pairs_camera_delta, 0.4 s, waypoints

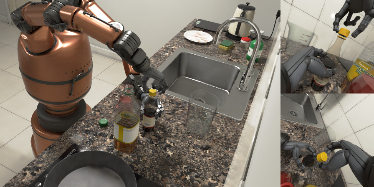R 48 -10 1032, -7 82 57, 99 2 10, 40, tips 12 13 104, 20 66 105, 5 66 105, -8 34 55. L 37 77 1091, -22 69 -69, -97 -7 24, 41, tips 13 -13 104, 17 -67 105, 3 -66 105, -10 -65 102. Camera 780, 7 -81 -58

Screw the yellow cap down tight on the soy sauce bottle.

R: position x=-2 y=+1 z=+0 rotation rx=+1.0 ry=-5.4 rz=-3.6 grip=-1 thumb thumb_x=+0 thumb_y=+0 thumb_z=+0 index index_x=+0 index_y=+0 index_z=+0 middle middle_x=+0 middle_y=+0 middle_z=+0 ring ring_x=+0 ring_y=+0 ring_z=+0 | L: position x=+0 y=+0 z=+0 rotation rx=-0.1 ry=+0.0 rz=+0.0 grip=-15 thumb thumb_x=+1 thumb_y=-29 thumb_z=-8 index index_x=+0 index_y=+16 index_z=-3 middle middle_x=+0 middle_y=+9 middle_z=-2 ring ring_x=+0 ring_y=+4 ring_z=+0
